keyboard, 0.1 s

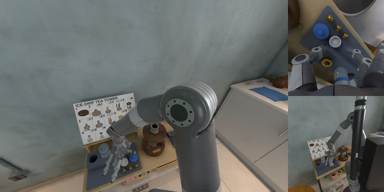R -139 718 308, -1 100 -2, -48 -3 -88, 65, tips 0 -45 176, 30 125 157, 0 43 178, -30 125 157. Base. Camera 810, 0 58 81, 100 0 0

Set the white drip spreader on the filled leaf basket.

> d1 f7
